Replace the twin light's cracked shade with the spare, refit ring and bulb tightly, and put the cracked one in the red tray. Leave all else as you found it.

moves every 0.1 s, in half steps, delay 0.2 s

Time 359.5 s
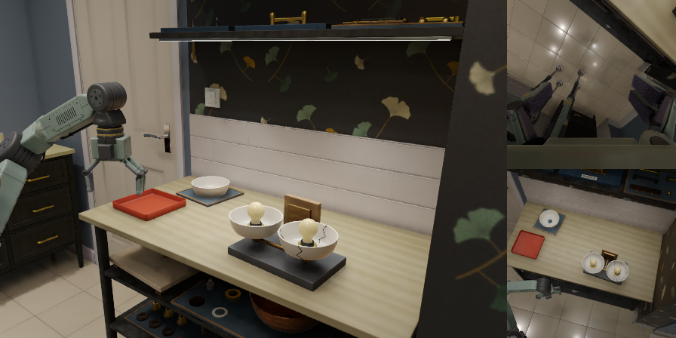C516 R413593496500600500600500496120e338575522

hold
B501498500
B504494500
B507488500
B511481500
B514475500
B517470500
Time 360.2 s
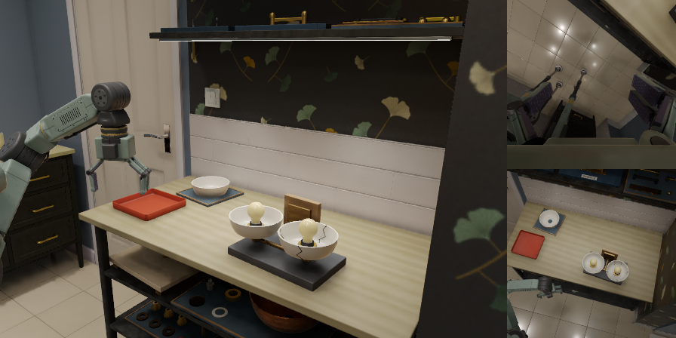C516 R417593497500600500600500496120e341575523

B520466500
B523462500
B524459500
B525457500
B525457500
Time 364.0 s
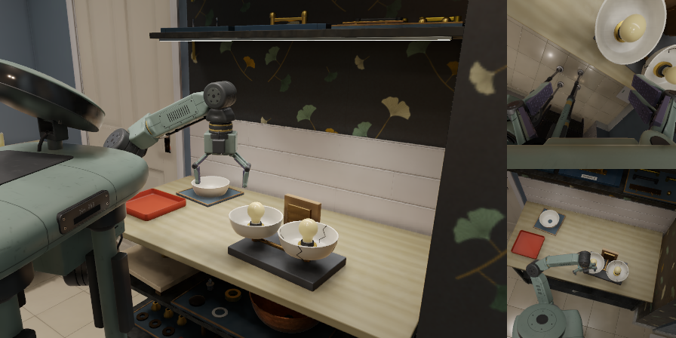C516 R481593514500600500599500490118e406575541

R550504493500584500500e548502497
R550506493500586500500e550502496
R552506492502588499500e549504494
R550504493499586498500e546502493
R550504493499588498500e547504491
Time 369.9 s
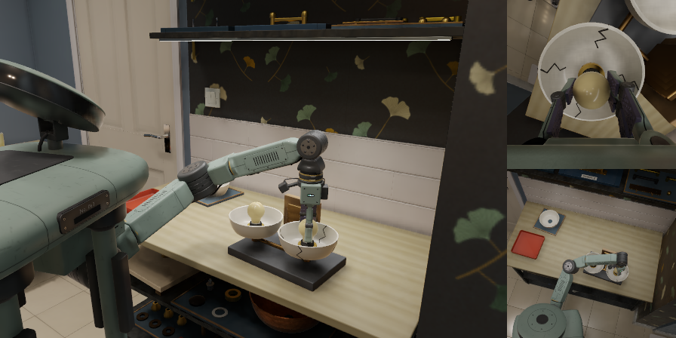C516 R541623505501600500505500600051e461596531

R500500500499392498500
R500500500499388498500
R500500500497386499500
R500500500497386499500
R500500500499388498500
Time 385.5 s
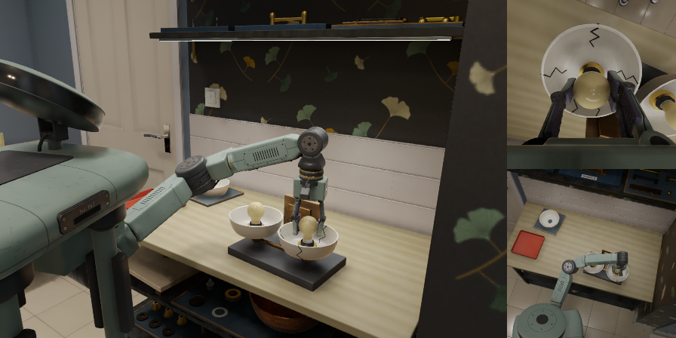C516 R541621505500600500403500523051e460592530

R498500501499386498500
R498500501499384498500
R500500500500388500500
R500500500500388500500
R498500501500386500500e499494498
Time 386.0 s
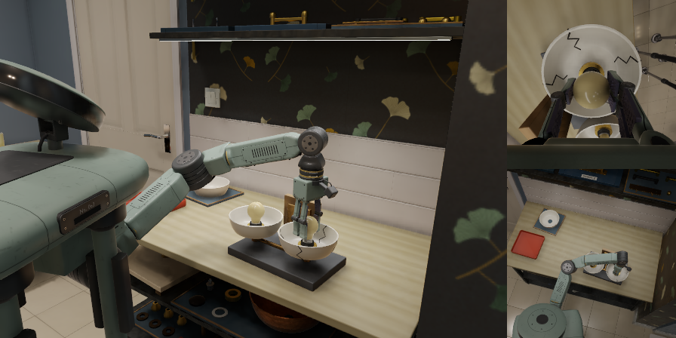C516 R541621505500600500429500430051e458587529

R498500501500386500500
R499500498500388500500e497496499
R499500498500390500500e501504502
R499500498500386500500
R499500498500388500500e500502500
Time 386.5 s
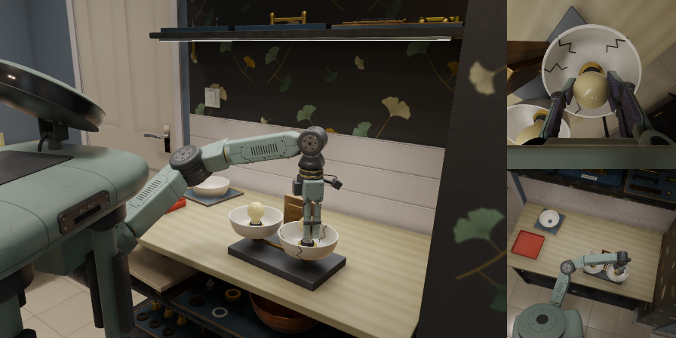C516 R541621505500600500511500401051e457584528

R500500500500388500500e501504502
R500498500500386500500
R499498498499386498500e499502503
R500496500499390498500
R500496500499386498500e499498498
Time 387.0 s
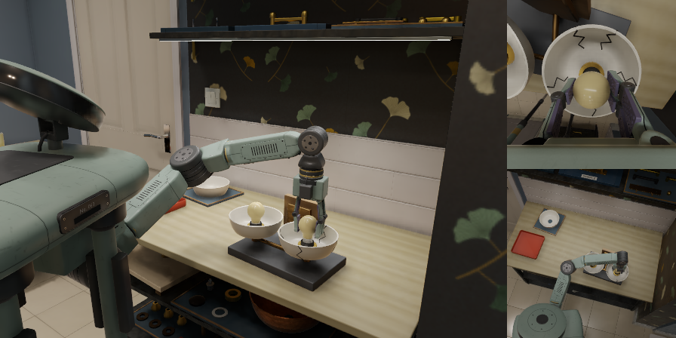C516 R541621505500600500594500466051e457584527

R500494500499386498500e501502502
R500492500499392498500
R500492500499406498500
R500490500500428500500
R500490500500460500500
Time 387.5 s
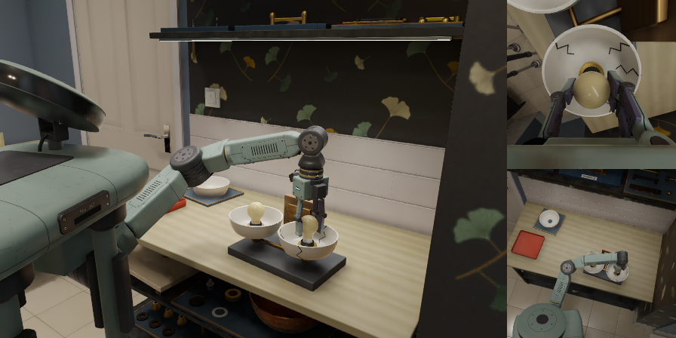C516 R541621505500600500585500552051e457584528

hold
hold
hold
R500492500502512499510
R500494500502526499500
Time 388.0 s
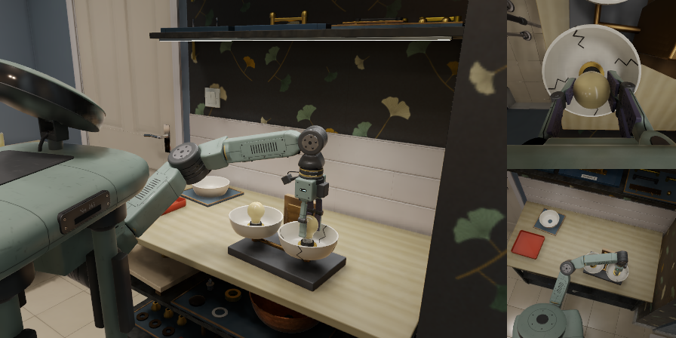C516 R541621505500600500556500583051e456582527

R500498500500552500500
R500506500498574501500
R500506500501594502500
R500504500501606502500
R499504498500614500500e514530510
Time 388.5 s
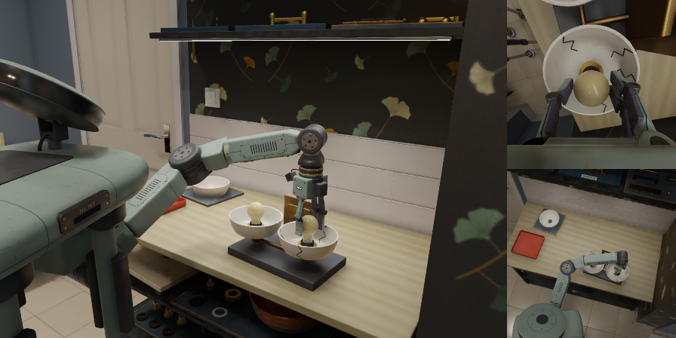C516 R541620505501600500580500559061e456584527

R500504500500616500500
R500502500502612499500
R502500499502614499500
R500500500501614502500
R500502500501614502500
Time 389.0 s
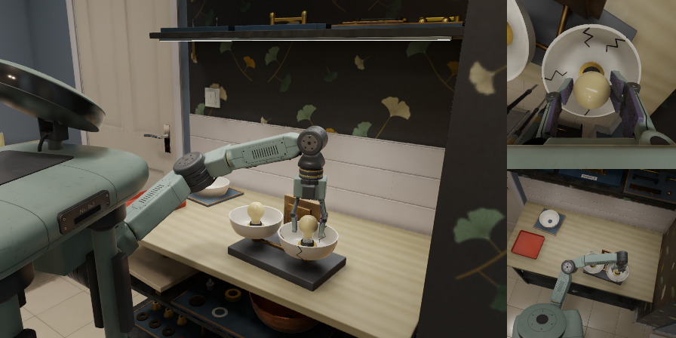C516 R541621505500600500597500476061e459590529

R500500500500616500500
R500500500500616500500
R500500500500616500500
R500500500502614499500e498498501
R500500500502614499500
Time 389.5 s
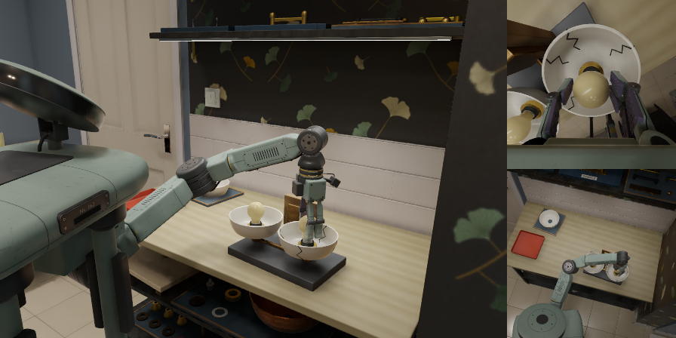C516 R541621505500600500520500402061e461594530

R500500500500610500500
R500500500501594502500
R500500500501572502500
R500500500500540500500
hold
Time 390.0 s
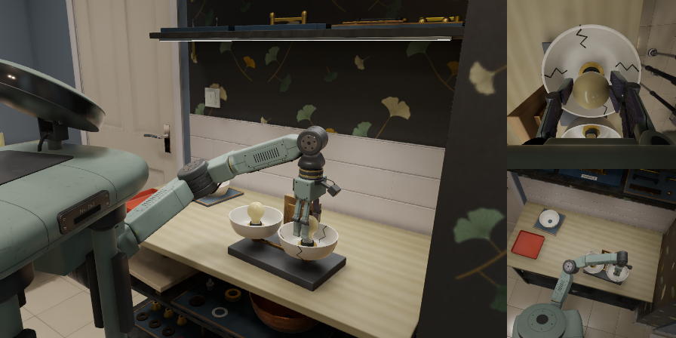C516 R541621505500600500431500428061e462595530

hold
R500500500500500500500
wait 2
R500500500500488500487
R500500500500474500500
R500498500500448500500
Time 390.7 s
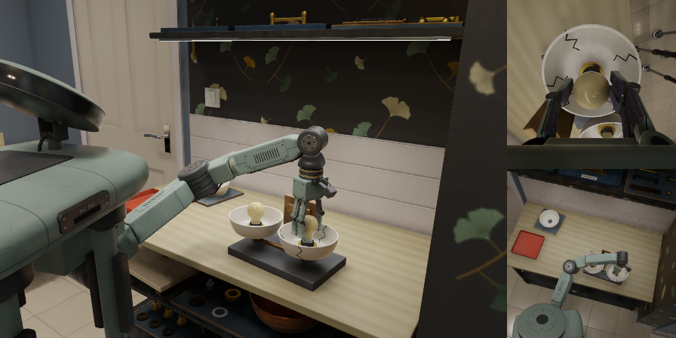C516 R541621505500600500419500441061e462596530

R500498500500426500500
R500498500500406500500
R500498500500394500500
R500500500500386500496
R499500498500386500500
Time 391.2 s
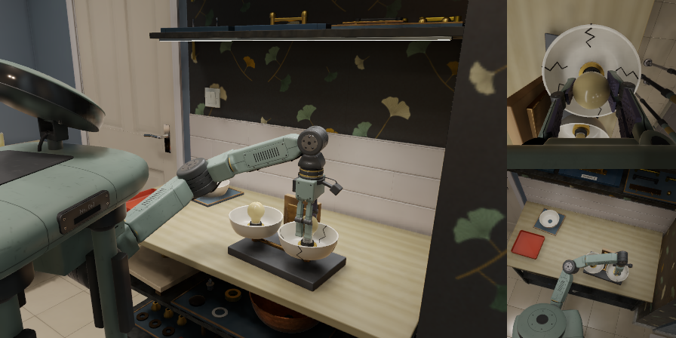C516 R541621505500600500459500409051e461593530

R500498500500388500500
R500498500499386498500
R500498500499386498500
R500500500499384498500
R500498500500386500500
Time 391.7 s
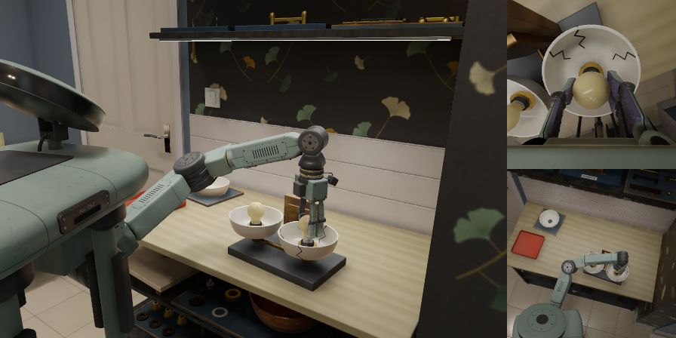C516 R541620505500600500555500417051e459588529

R500496500500386500500
R499494498500386500500e498494497
R500496500499386498500e504506502
R500498500497388499500
R500498500498388501500
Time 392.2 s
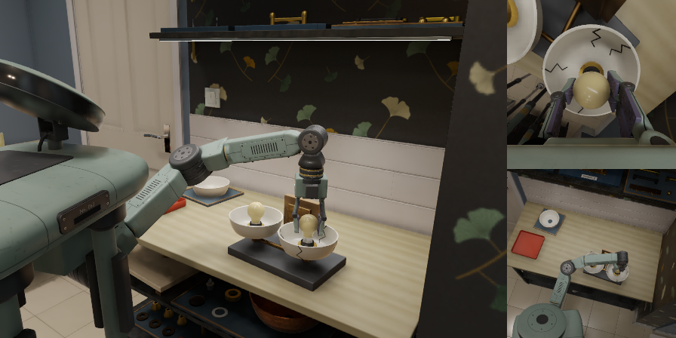C516 R541620505500600501600500505051e457584527

R500496500500406500500
R500496500500430500500
R500498500500460500500
R500498500
hold
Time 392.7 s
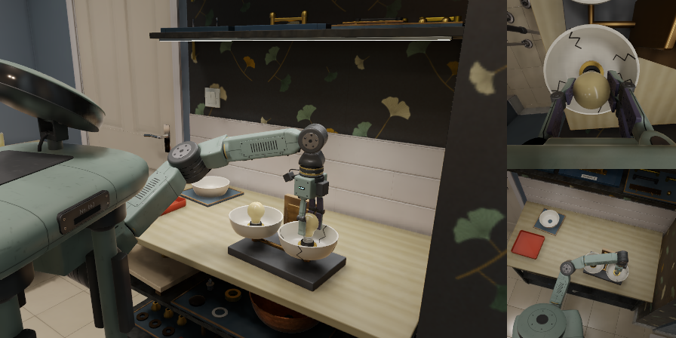C516 R541619505500600500560500580051e456581526

hold
R500486500500514500500
R500472500500528500500
R500460500500538500500
R500454500500544500500
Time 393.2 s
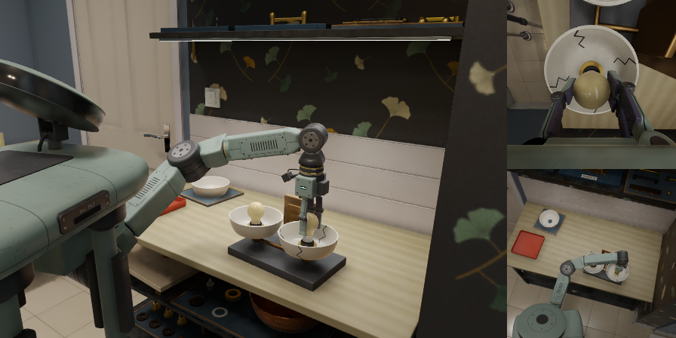C516 R541618505500600500558500582051e456580525

R506446494500554500500
R514442486500564500500
R534452468502576499500
R551470450502584499500
R558496440503586501500
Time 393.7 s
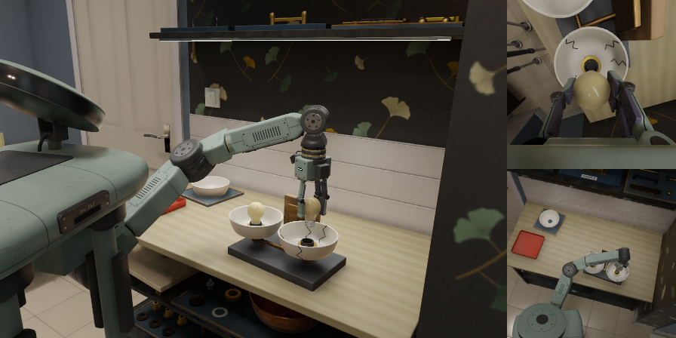C516 R542605504500600499587500549051e460578520

R561518440502586499500
R559536444502588499500
R556546446500588500500
R550558452500588500500
R543564460501586497500
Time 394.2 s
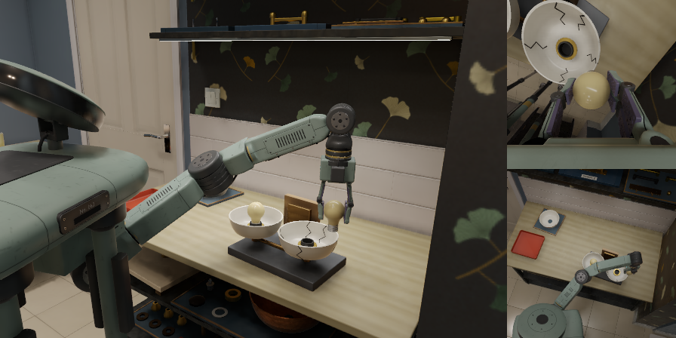C516 R556605490500600500597500475051e476583502

R537572466501586497500
R532576469499586498500
R525580476500586500500
R518582483500586500500
R509578489500580500500
